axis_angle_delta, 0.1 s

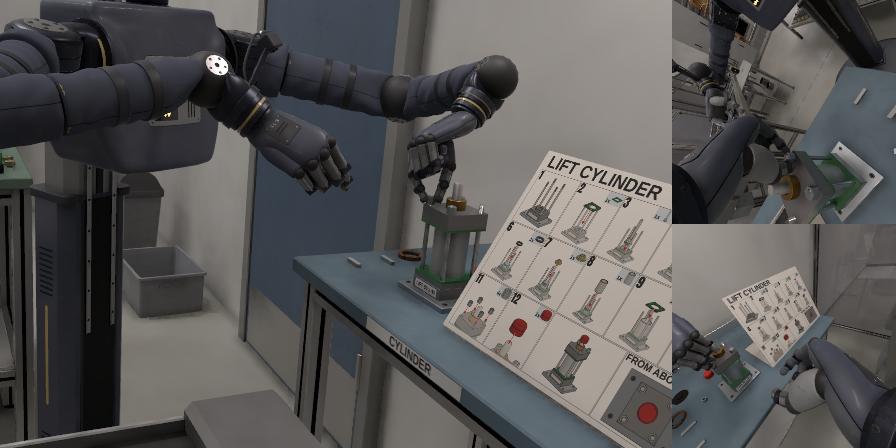R 495 -63 205, 12 70 -71, 99 -17 0, 11, tips 15 28 124, 15 65 125, 6 43 74, -10 40 66, -21 39 59. L 553 141 167, 24 -25 -94, 70 71 -1, 1, tips 15 -35 124, 16 -58 125, 7 -45 62, -10 -43 56, -22 -42 51. Base. Camera 1055 -957 427, -51 82 -26, 84 54 9

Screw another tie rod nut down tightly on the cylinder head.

right position: -0.1 0.0 0.0; gripper: 1.2; thumb: 0.0 0.0 0.0; index: 0.0 0.0 0.0; middle: 0.0 0.0 0.0; little: -0.1 0.0 0.0
left position: -0.1 -0.1 0.1; rotation: 0.13 0.02 0.99 3.2; gripper: 0.0; thumb: 0.2 -1.5 -0.5; index: 0.2 1.4 -0.5; middle: 0.0 0.1 0.0; ring: 0.0 0.0 0.0; little: 0.1 0.1 0.1
base: 0.0 0.0 0.0
